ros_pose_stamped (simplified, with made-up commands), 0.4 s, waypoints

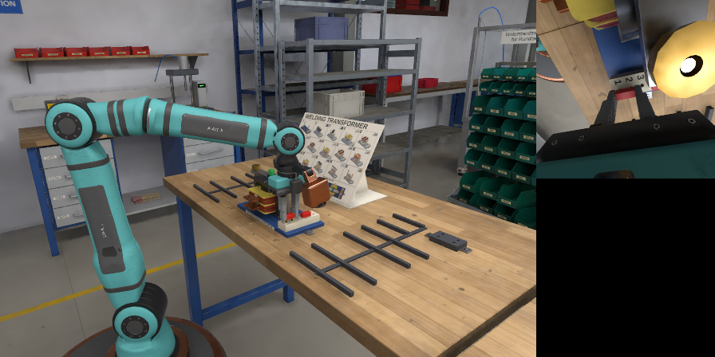R 395 -320 58, 0 0 -100, 97 -25 0, 31. Base. Camera -372 -957 495, 69 65 -31, 67 -74 -3
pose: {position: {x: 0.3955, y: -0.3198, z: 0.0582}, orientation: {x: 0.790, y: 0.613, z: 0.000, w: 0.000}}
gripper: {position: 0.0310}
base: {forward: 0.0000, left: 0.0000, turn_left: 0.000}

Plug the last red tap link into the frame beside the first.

pose: {position: {x: 0.3955, y: -0.3200, z: 0.0485}, orientation: {x: 0.787, y: 0.617, z: 0.001, w: 0.001}}
gripper: {position: 0.0210}
base: {forward: 0.0000, left: -0.0001, turn_left: 0.000}
